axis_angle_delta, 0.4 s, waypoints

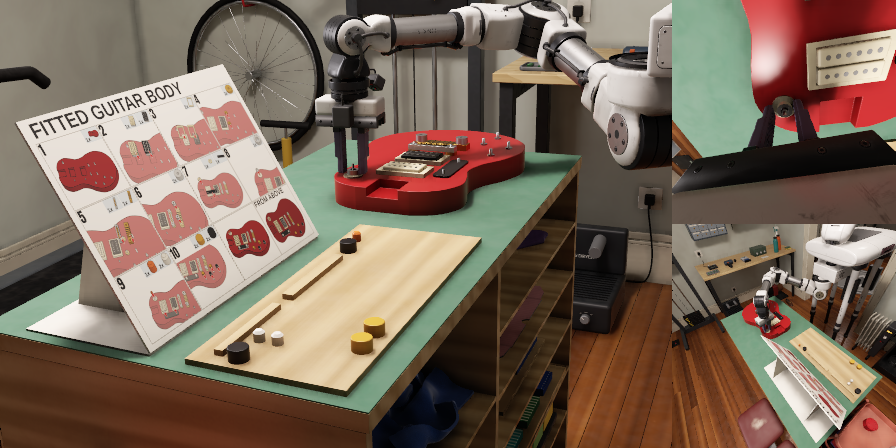R 730 4 940, 0 0 -100, -100 -10 0, 27. Base. Camera 70 1304 1335, 45 -83 -32, -89 -46 -5

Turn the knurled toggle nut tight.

position: 0.0 0.0 0.0; rotation: 0.00 -0.01 1.00 50.1
base: 0.0 0.0 0.0
